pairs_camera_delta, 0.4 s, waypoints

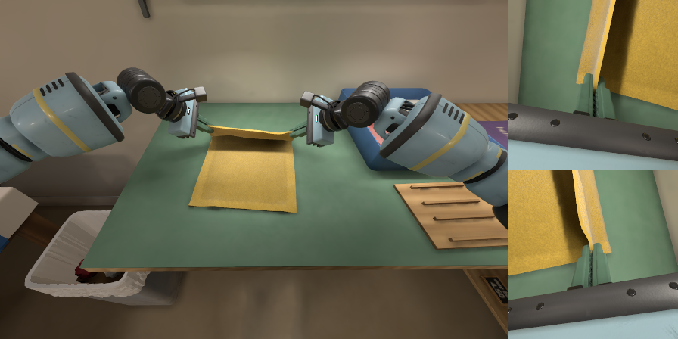R 118 -107 556, -49 10 87, 6 -99 15, 2. L -134 -123 565, 44 17 88, -7 99 -15, 3. Base. Head 0 48. Camera 413, 0 -67 -74

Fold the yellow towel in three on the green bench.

R: position x=-1 y=+26 z=+3 rotation rx=+2.1 ry=+0.1 rz=-0.1 grip=-1 | L: position x=-1 y=+27 z=+2 rotation rx=+1.9 ry=-0.1 rz=-0.2 grip=+1 | base forward=+0 left=+0 turn_left=+0.0
